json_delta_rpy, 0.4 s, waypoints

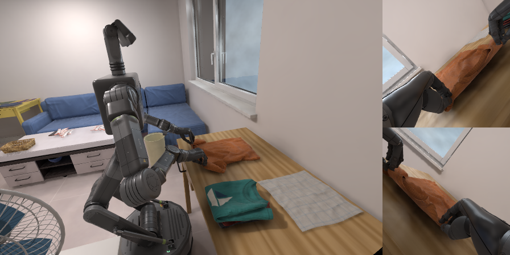R 342 -121 801, 43 14 -89, 85 28 45, 0, tips 15 42 124, 25 50 125, 2 48 126, -12 47 122, -27 49 110. L 343 128 803, 42 -15 -89, -84 31 -45, 0, tips 15 -39 124, 21 -50 125, 5 -49 125, -12 -47 122, -27 -49 110. Base. Camera 133 -915 1362, 19 90 -39, 97 -23 -7

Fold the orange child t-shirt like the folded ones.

{"right": {"position": {"x": -5.5, "y": -0.1, "z": -3.6}, "rotation": {"roll": 0.0, "pitch": 0.2, "yaw": 0.0}, "thumb": {"thumb_x": 3.3, "thumb_y": 28.5, "thumb_z": -14.3}, "index": {"index_x": -5.8, "index_y": -16.2, "index_z": -8.0}, "middle": {"middle_x": 2.8, "middle_y": -8.2, "middle_z": -4.9}, "ring": {"ring_x": 0.0, "ring_y": 0.7, "ring_z": 0.1}, "little": {"little_x": 0.2, "little_y": 0.8, "little_z": 0.0}}, "left": {"position": {"x": -5.8, "y": 0.0, "z": -3.7}, "rotation": {"roll": 0.2, "pitch": 0.3, "yaw": 0.0}, "grip": 0.01, "thumb": {"thumb_x": 4.3, "thumb_y": -30.0, "thumb_z": -14.5}, "index": {"index_x": -2.3, "index_y": 18.9, "index_z": -8.7}, "middle": {"middle_x": 0.0, "middle_y": 8.6, "middle_z": -4.8}, "ring": {"ring_x": 0.0, "ring_y": -0.7, "ring_z": 0.0}, "little": {"little_x": 0.2, "little_y": -0.8, "little_z": 0.0}}, "base": {"forward": -0.5, "left": 0.1, "turn_left": 0.0}}
